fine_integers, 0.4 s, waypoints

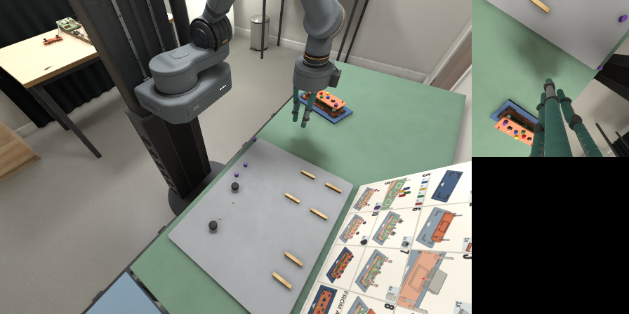R 429 187 83, 2 1 -100, -30 -95 -1, 28. Base. Camera 605 -362 572, -41 47 -78, 79 61 -5
42897,18743,8328,-30949,4735,-217,2805,0,0,0

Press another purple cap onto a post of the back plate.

38158,4691,7108,-31089,4896,-114,2807,-1,23,0
